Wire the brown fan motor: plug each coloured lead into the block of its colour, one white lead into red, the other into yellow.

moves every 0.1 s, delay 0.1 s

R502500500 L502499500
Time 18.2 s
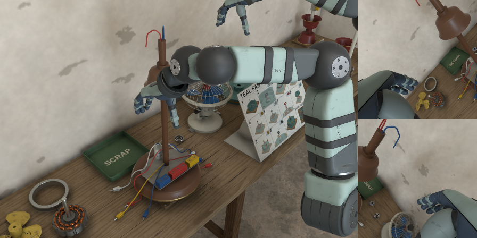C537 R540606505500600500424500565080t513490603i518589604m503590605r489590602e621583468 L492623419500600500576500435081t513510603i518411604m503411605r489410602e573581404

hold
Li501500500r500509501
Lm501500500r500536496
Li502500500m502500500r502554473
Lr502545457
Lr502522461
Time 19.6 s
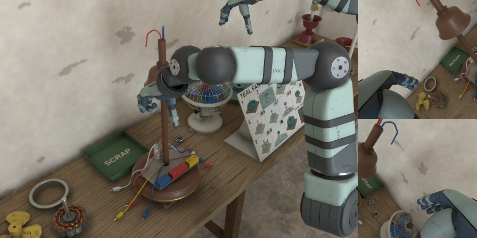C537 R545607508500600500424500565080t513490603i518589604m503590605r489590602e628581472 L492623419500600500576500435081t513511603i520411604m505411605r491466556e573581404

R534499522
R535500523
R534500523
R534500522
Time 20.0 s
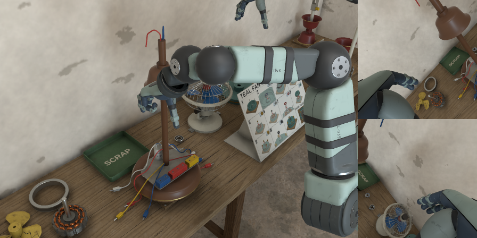C537 R559606519500600500424499565080t513490603i518589604m503590605r489590602e641579479 L492623419500600500576500435081t513511603i520411604m505411605r491466556e573581403

R533500521
R530499519
R525499516
R519500511
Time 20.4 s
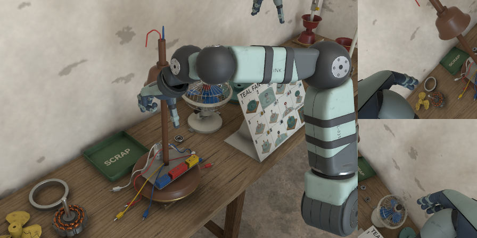C537 R572606529500600500424500565080t513490603i518589604m503590605r489590602e651579482 L492623419500600500576500435081t513511603i520411604m505411605r491466556e573581403

R511499506
R505499502
hold
hold
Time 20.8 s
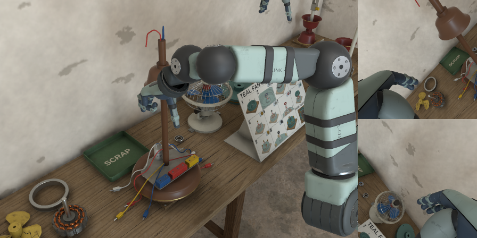C537 R576606532500600500424500565080t513490603i518589604m503590605r489590602e652579483 L492623419500600500576500435081t513511603i520411604m505411605r491466556e573581404

hold
hold
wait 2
R502499498
hold
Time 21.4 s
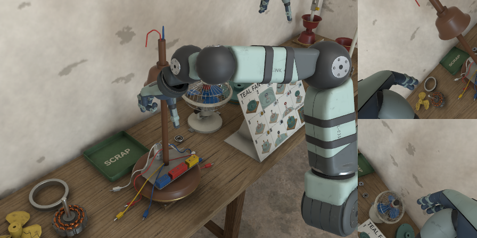C537 R576606532500600500424500565080t513490603i518589604m503590605r489590602e653579483 L492623419500600500576500435081t513511603i520411604m505411605r491466556e573581404

hold
R501499499
hold
L501500499
L500502501
L500504503500502500500
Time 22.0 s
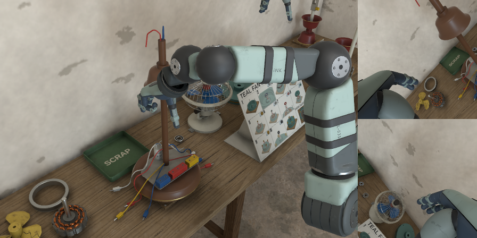C537 R576606531500600500424500565080t513490603i518589604m503590605r489590602e653579483 L492623419500600500576500435081t513511603i520411604m505411605r491466556e573581404

L499507506500503499500e496500498
L498511510500504499500e494499496
L498514513501505498500e493500496
L498516516501506498500e491500496
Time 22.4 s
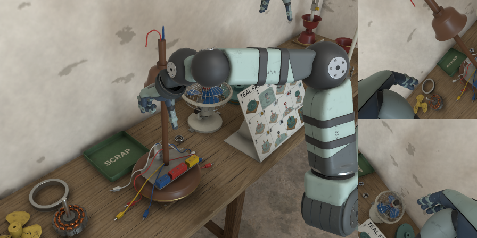C537 R576606531500600500424500565080t513490603i518589604m503590605r489590602e653579483 L491627423502600500572499431081t513511603i520411604m505411605r491466556e571581402

L499519519500507498500e491500496
L501521523500508498500e490500496
L504522526501509498500e490501496
L508523529502510498500e489501495
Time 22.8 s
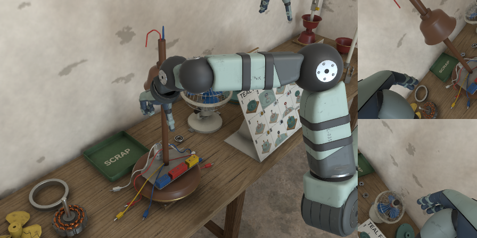C537 R576606531500600500424500565080t513490603i518589604m503590605r489590602e653579483 L490636433505600500564497423081t513511603i520411604m505411605r491466556e567581400

L511523532502511498500e489501494
L515521533501512499500e488501493
L520520535502512499500e488501493
L524517536503513499500e488502493
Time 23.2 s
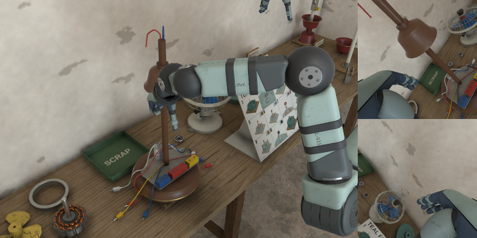C537 R576606531500600500424500565080t513490603i518589604m503590605r489590602e653579483 L495647448508600501550497413081t513511603i520411604m505411605r491466556e562581397

L529513536503514500500e487502492
L533509536503514500500e488502492
L535505534503513501500e488502491
L527501524503506501500e486501486
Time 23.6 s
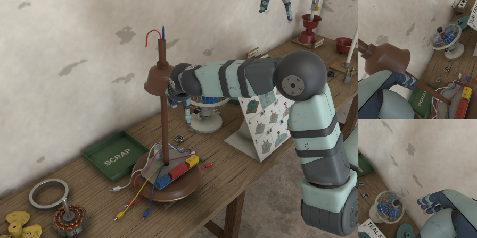C537 R576606531500600500424500565080t513490603i518589604m503590605r489590602e653579483 L508653465509600503530500405081t513511603i520411604m505411605r491466556e558581393

L510498509502496500500e486501480
L498496496501488500500e486502478
L493495489500485500500e487502477
L494493486499486500500e488503478
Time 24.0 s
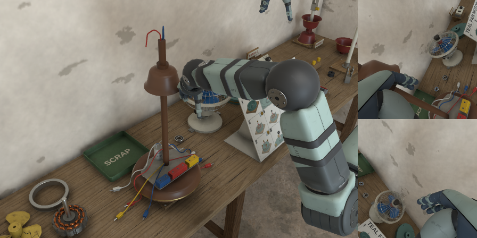C537 R577606532500600500424500565080t513490603i518589604m503590605r489590602e653579483 L511652468508599506538502408081t513511603i520411604m505411605r491466556e552582383

L495492484498487501500e489504479
L497492482498487502500e490504479
L498491480498488502500e491504480
L498490478498489502500e492505482
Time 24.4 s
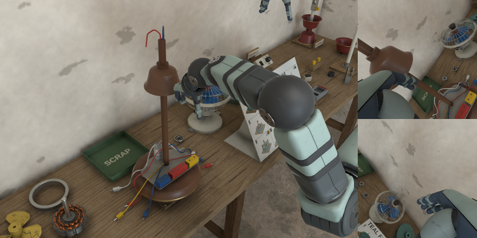C537 R576606531500600500424500565080t513490603i518589604m503590605r489590602e653579483 L509649461506600505556501417081t513511603i520411604m505411605r491466556e548583372

L498489477498490502500e492506483
L499490478498491501500e493506486
L499490479498492501500e494505488
L500491480498493502500e495504489
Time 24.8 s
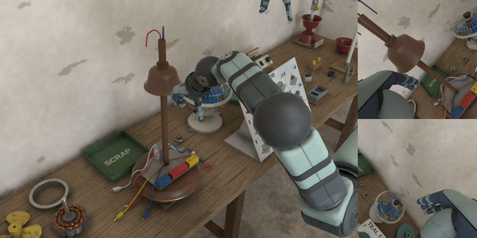C537 R576606531500600500424500565080t513490603i518589604m503590605r489590602e653579483 L508644451503600503568500426081t513511603i520411604m505411605r491466556e546586364

L500492482498494502500e496504491
L500493484498494502500e496504493
L501495486499495501500e497503494
L501496489499497501500e498503496
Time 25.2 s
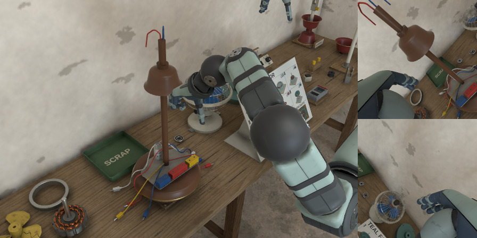C537 R576606531500600500424500565080t513490603i518589604m503590605r489590602e653579483 L508641444500600501574500433081t513511603i520411604m505411605r491466556e544588360

L501497493e499502499
L501498497500499500500
hold
hold
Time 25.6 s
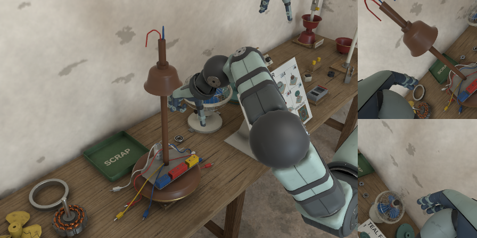C537 R576606531500600500424500565080t513490603i518589604m503590605r489590602e652579483 L508640442500600500576500435081t513511603i520411604m505411605r491466556e544588359

hold
hold
L502499499
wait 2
L501499499
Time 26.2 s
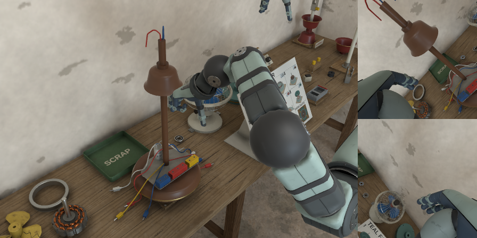C537 R576606531500600500424500565080t513490603i518589604m503590605r489590602e653579483 L508640442500600500576500435081t513511603i520411604m505411605r491466556e544588359

hold
B500500499
B499500489
B496501471
B494502455
B493502448
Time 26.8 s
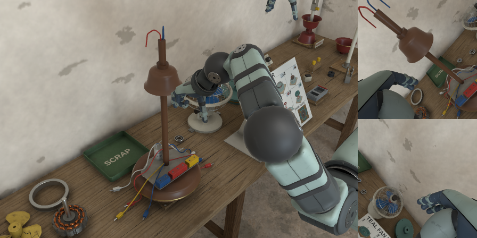C537 R587606534500600500429500571080t513490603i518589604m503590605r489590602e660579479 L512641450500600500570500429081t513511603i520411604m505411605r491466556e542588365

B494502450
B495501461
B497500478
hold
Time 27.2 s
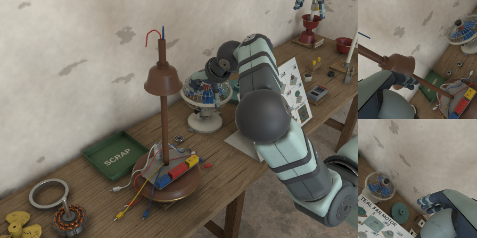C537 R606606537500600500438499579080t513490603i518589604m503590605r489590602e670579474 L521640462500600500561500421081t513511603i520411604m505411605r491466556e539588374

hold
hold
hold
hold
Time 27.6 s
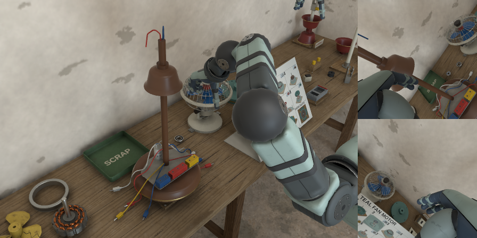C537 R604606537500600500438500579080t513490603i518589604m503590605r489590602e670579474 L520640462500600500562500421081t513511603i520411604m505411605r491466556e539588374

hold
hold
hold
hold
